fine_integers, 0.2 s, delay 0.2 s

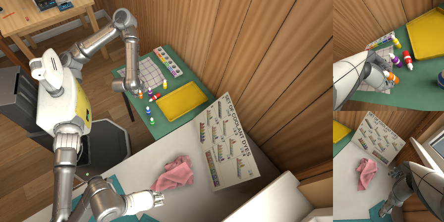R 377 -560 233, 0 0 -100, 100 0 0, 104, tips 9 -10 133, 25 112 135, 7 113 135, -11 113 131. L 438 74 47, 0 0 -100, -71 -70 0, 19, tips 16 -32 134, 26 -68 135, 7 -67 135, -11 -44 69. Base. Camera 444 -666 1154, 10 46 -88, 98 -22 0
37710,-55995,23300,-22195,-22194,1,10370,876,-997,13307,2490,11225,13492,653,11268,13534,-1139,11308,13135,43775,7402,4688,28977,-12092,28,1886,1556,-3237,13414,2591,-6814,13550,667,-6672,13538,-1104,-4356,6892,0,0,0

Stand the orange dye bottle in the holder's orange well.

37698,-55993,23309,-22205,-22205,1,10370,877,-993,13308,2491,11221,13493,655,11266,13535,-1140,11305,13136,43909,7594,9588,28729,-12675,6,366,1646,-4085,13234,2485,-6302,13454,678,-6290,13353,-1103,-4359,6424,0,-3,0
